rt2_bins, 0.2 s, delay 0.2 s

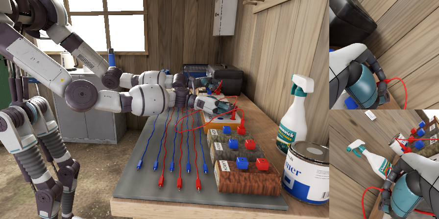R 969 -44 98, 98 13 -18, 13 -99 1, 0, tips 25 47 133, 27 71 136, 9 56 79. L 968 285 116, 77 -61 -16, -62 -78 0, 0, tips 24 -46 133, 27 -69 136, 9 -56 78. Base. Camera 741 -881 377, -9 94 -33, 100 9 0

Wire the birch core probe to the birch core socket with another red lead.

0 128 128 128 128 128 128 255 128 128 128 128 128 128 128 128 128 128 128 128 128 128 128 255 128 128 128 128 128 128 128 128 128 128 128 128
